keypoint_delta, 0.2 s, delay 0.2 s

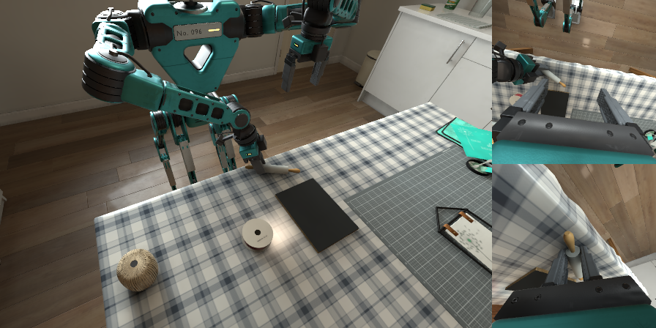R 90 552 509, 42 91 -2, 4 0 100, 27. L 181 313 621, 0 100 0, 88 0 47, 94. Camera 574, 6 73 68, 100 -8 0

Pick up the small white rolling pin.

R500496500502500525500500471
